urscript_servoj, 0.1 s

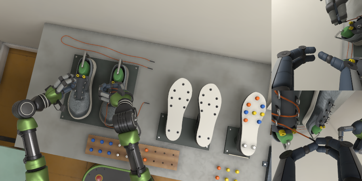R joints -27 16 88 -13 -57 -73, 648 119 182, 41 75 -52, -63 65 43, 0, tips 0 -5 128, 12 6 130, -12 4 130. L joints 22 9 91 52 -79 -61, 652 231 237, 75 -66 8, -3 -16 -99, 5, tips 0 12 130, 12 -11 131, -12 -11 131. Torso joints 674. Base. Camera 489 -66 1452, 13 4 -99, 19 -98 -1
servoj([-0.4675, 0.2770, 1.5309, -0.2187, -1.0016, -1.2806]) # right
rq_move(255) # right
set_thumb([0.000, -0.005, 0.128]) # right
set_index([0.012, 0.006, 0.130]) # right
set_middle([-0.012, 0.004, 0.130]) # right
servoj([0.3922, 0.1512, 1.5828, 0.9048, -1.3857, -1.0656]) # left
rq_move(244) # left
set_thumb([0.000, 0.012, 0.130]) # left
set_index([0.012, -0.011, 0.131]) # left
set_middle([-0.012, -0.011, 0.131]) # left
set_torso([0.674])
set_base([0.000, 0.000, 0.0000])

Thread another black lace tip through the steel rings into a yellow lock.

servoj([-0.3629, 0.2845, 1.5679, 0.1816, -0.9924, -1.4927]) # right
set_thumb([0.000, -0.004, 0.128]) # right
set_index([0.012, 0.004, 0.129]) # right
set_middle([-0.012, 0.003, 0.129]) # right
servoj([0.4197, 0.1150, 1.6186, 1.0686, -1.4512, -0.7614]) # left
set_thumb([0.000, 0.011, 0.130]) # left
set_index([0.012, -0.010, 0.131]) # left
set_base([0.000, 0.000, 0.0001])
